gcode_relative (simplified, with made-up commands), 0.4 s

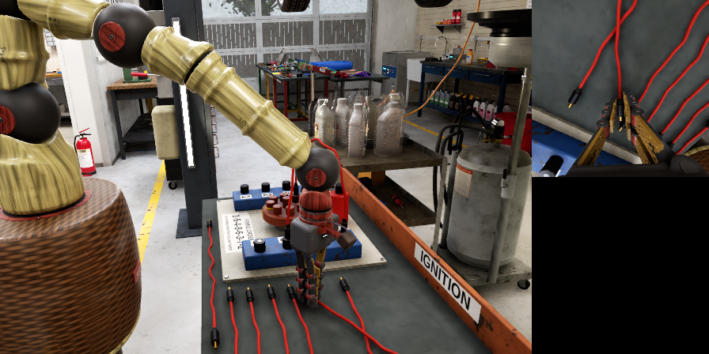R 591 -108 28, -3 4 -100, -78 -63 0, 13. Base. Camera 479 -814 548, 3 94 -34, 100 -5 -4

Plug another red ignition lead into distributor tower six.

G91 G1 X-44.5 Y27.1 Z53.7 A-10.5 B-2.4 C2.9 S0.0
